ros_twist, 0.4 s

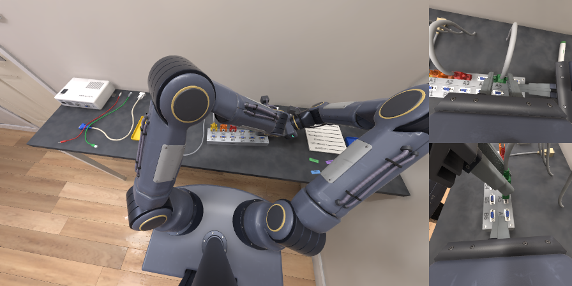R 447 -190 850, -7 72 -69, 99 11 1, 0. L 455 -121 896, 57 6 -82, 10 -99 0, 30. Camera 36 8 1433, 49 7 -87, 14 -99 0

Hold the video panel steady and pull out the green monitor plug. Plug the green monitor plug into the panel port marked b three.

right_twist: {linear: {x: 0.000, y: 0.000, z: 0.000}, angular: {x: 0.00, y: 0.00, z: 0.00}}
right_gripper: {position: 0.000}
left_twist: {linear: {x: -0.082, y: 0.099, z: 0.001}, angular: {x: -0.04, y: -0.01, z: 0.02}}
left_gripper: {position: 0.000}
